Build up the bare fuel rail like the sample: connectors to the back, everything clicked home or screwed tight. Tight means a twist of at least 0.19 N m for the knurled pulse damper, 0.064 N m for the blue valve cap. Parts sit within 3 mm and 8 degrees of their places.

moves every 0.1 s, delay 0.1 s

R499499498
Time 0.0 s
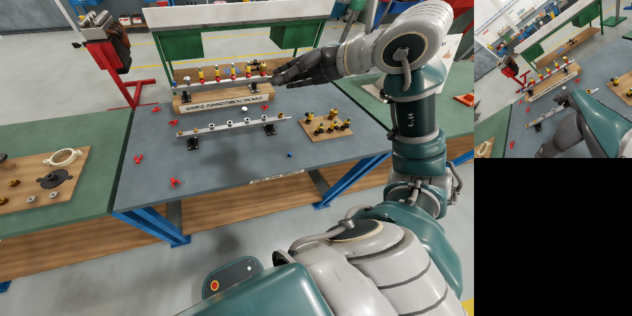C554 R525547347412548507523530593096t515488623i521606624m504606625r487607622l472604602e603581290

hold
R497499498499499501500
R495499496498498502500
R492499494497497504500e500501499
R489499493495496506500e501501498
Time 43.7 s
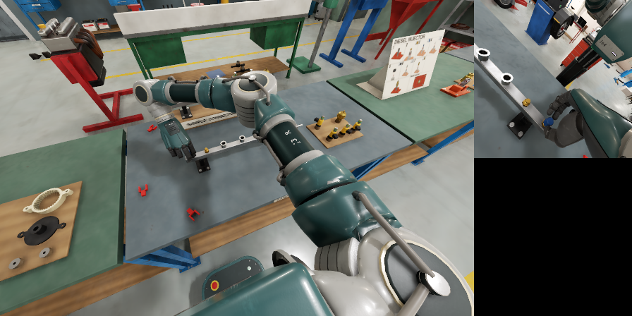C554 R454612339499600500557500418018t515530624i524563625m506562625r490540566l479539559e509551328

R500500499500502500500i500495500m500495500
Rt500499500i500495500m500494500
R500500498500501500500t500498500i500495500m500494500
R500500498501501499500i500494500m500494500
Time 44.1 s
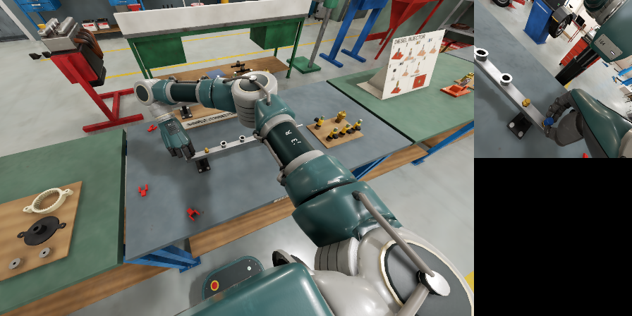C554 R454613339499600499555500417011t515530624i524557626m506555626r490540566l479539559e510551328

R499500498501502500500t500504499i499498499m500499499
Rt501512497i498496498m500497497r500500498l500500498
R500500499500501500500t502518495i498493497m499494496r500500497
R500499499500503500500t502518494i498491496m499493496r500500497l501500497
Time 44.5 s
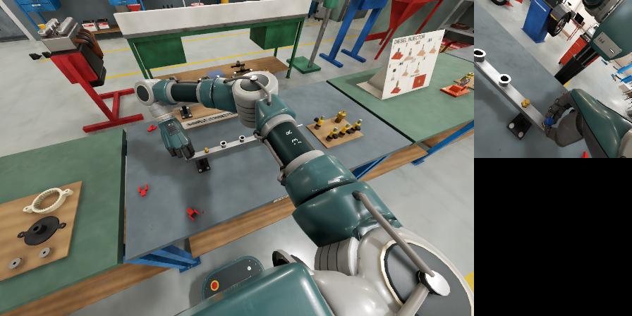C554 R454613339500600500553500415007t514532624i524557626m506553624r490540564l479539558e510551328

R500499498500512500500t502511497i499493497m500496498r500500497
R500499498500523500500m500499499r500500497l501501498e512502504
R500499497500537500500r500500497l500500498
R500500497501548500500t503513496i498492497m500498499r500500497l500500498e536501509
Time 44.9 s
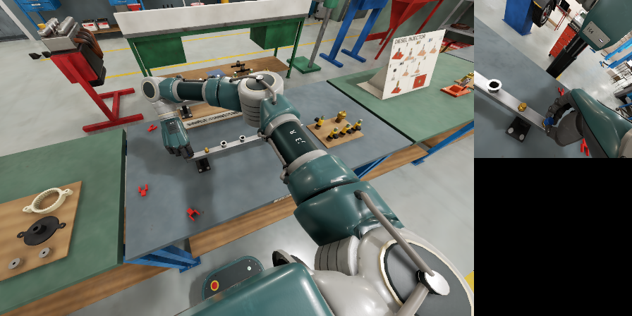C554 R454612339500600500523500403006t513533624i524556625m506551623r490540560l479540555e516551329

R500500497500553501500t504515495i498492497m500497499l500500498
R500500496500554501500t504517495i498491497r500501498l500501498e551500506
R500500496500554501500i498492497l500501498e553497502
R500501496500554501500t506518494r499501498e549492499
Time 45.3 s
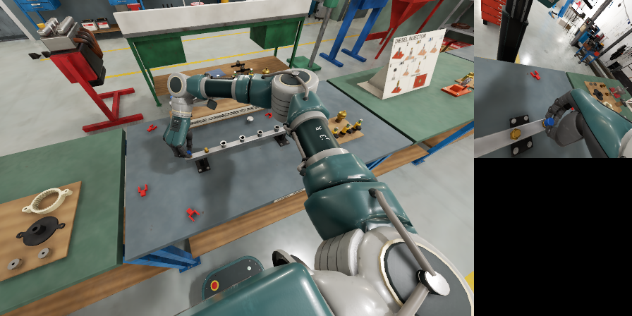C554 R453612340500600501446501416005t511532624i524555625m506551624r491541558l479540552e537551331

R500501496500554501500r499501499l500501499e545487496
R500501495500552500500e537481494
R500501494499544500500t507518494r500502499l500501499e524475494
R500502494500537500500e509465494
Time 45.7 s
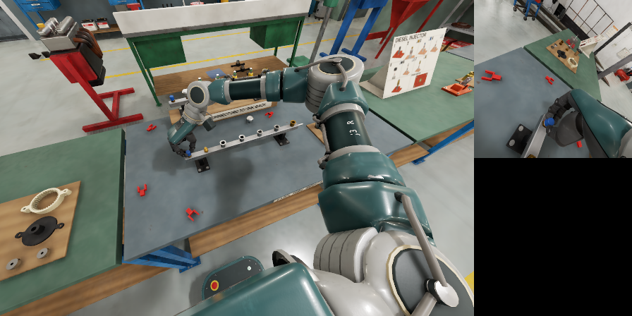C554 R453611340500600501403500474006t511533624i524555625m505552624r490542556l478542551e551541329

R500502494500533500500e499459493
R501502495500530500500t508517495m500495498
R501502495500527500500e487468493
R501502495500525499500e491483496
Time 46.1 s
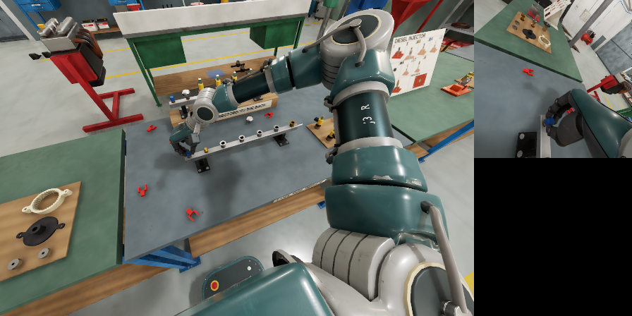C554 R453612341500600501402500518006t512534624i524556625m506553624r490543556l478542551e549524326

R500502494499524499500e498502501
R499503494500526500500e504518505
R499503494500534500500i498490496e503535509
R498502495500543500500e493536510
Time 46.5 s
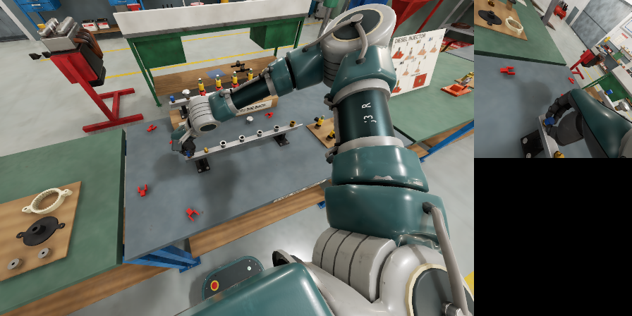C554 R453612340500600500418500557006t513534624i524556625m506553625r490543556l478542551e550530328

R498501496501550500500
R498501496501553500500
R498501497501554500500e456507504
R498501497501554500500e450504500
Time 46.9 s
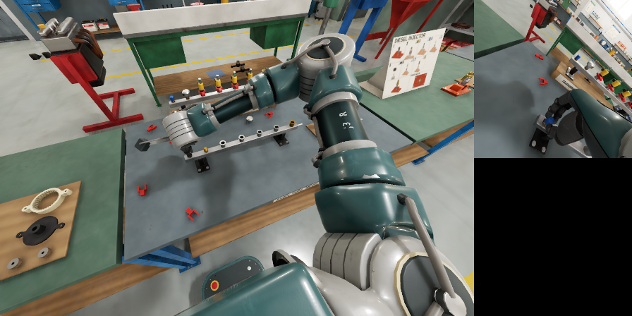C554 R454612340500600499481501598006t513534624i524556625m506553625r490543556l478542551e536536331

R498500498501554500500e451502497
R498500498501554500500
R498500498501554500500t507515495i497489496m500494497e461514495
R499500499501553500500e464510493
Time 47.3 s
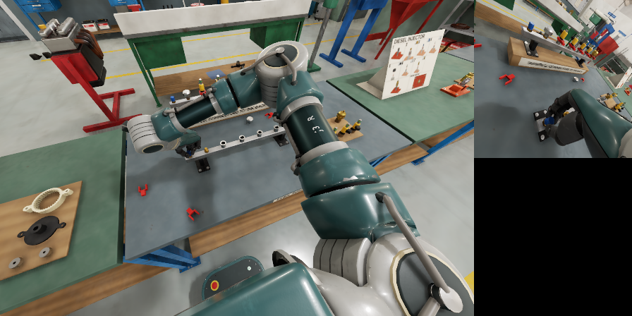C554 R454613340500600499557501582006t514534624i524557625m506553625r490543556l478542551e518540330

R499499499501545500500e470501492
R499499499501534500500e478497493
R499499499501520500500
hold
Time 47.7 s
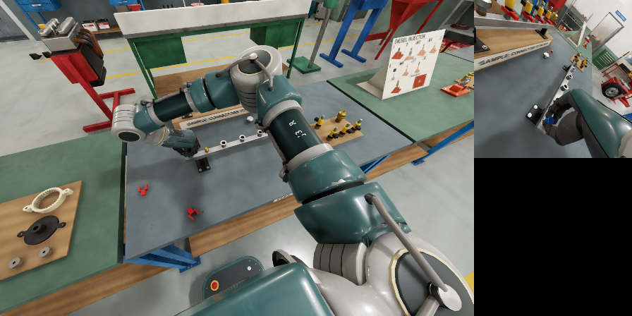C554 R454612340500600500590500543006t514534624i524557625m506553625r490543556l478542551e509540327

hold
R499499500500498500500t505514495i498490496m500495498
R499499500500496500500t502506498i499496498m500498499
R499499500500493500500t500499500i500501500m500501500
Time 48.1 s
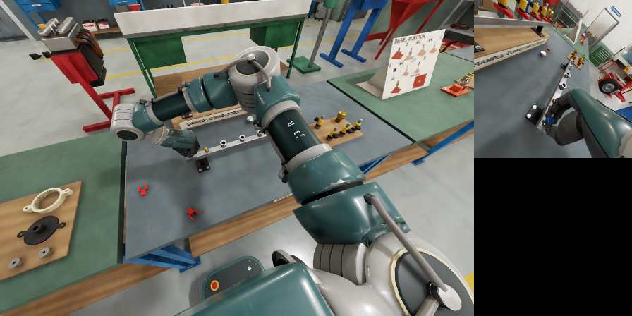C554 R454612340500600500589500545006t514534624i525557625m506553625r490543556l478542551e509540327

R499500500500489500500t500499500
R499500500500483500500t500499500i500502500m500502500e505490500
R499500500500475500500t501498500i500502500m500503500
R499499500500462499500t501496500i500505500m500506500
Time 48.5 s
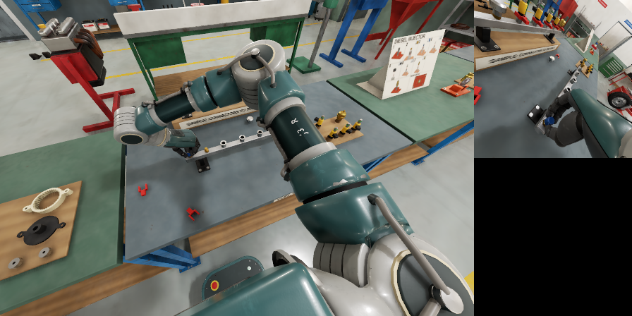C554 R454612340500600500575500566011t514531624i525559625m506555625r490543556l478542551e512536327

R499500500500452499500t501493500i499508500m500513500r500500503l500499501
R500500499499447500500t500496500i499506500m500513500r500499504l501498505e537486505
R500500498499446500500m500507501r500498507l500498504
R499499497499446500500m500500501r500499504l501499506e545492503
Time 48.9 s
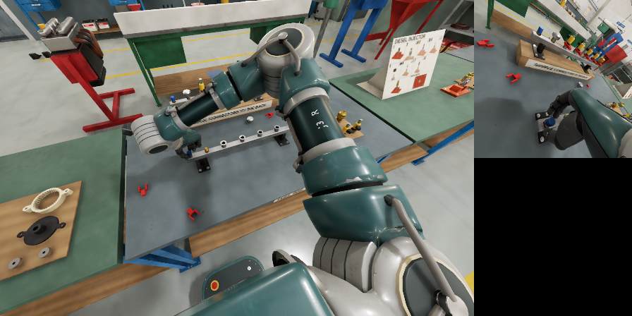C554 R454613340500600500509500600027t515526624i524567626m506569625r490542561l478540555e527531329

R499500497499448500500r500500503
R499500498500458500500r500500502l501500503e538499500
R499500498500470501500r500500502
R499500498500483501500l500500501
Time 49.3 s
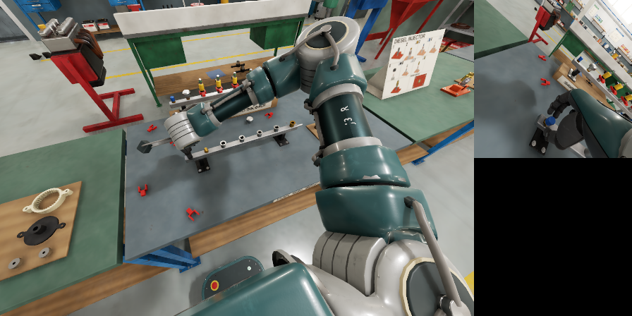C554 R453612340500600500449500586026t515526624i524567626m506567626r490541564l479539559e541530329

Rr500499501
hold
Rr500499501
hold
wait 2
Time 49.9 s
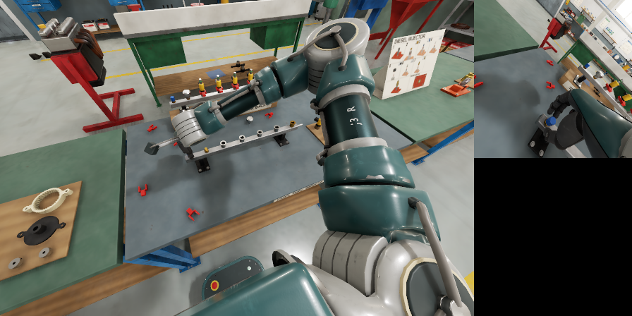C554 R454613340500600500444500583026t515526624i524567626m506567626r490540566l479539559e543530329

R500500498
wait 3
Rt500504501i500495500m501495500
R499500499500501499500
Rt500505500i500494500m500494500
R499499499500501500500t500506500i500494500m500494500
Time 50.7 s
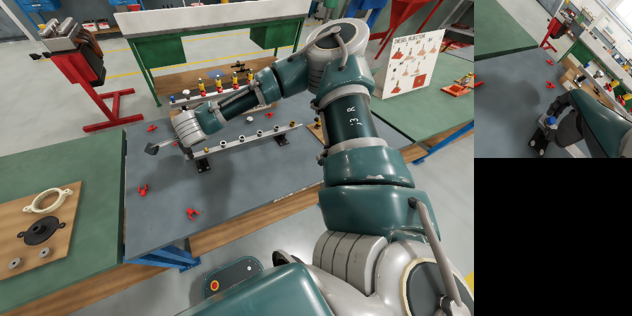C554 R454613340500600500445500584018t515529625i524562626m507562626r490540566l479539559e543530329

R500499499500502500500t500506500i500494500m500494500
Rt500505500i500494500m500499500
R499500498500501500500t500502499i500498499m500497498
R500500498500501500500t501511496i499494497m499493496r500500499l500500499
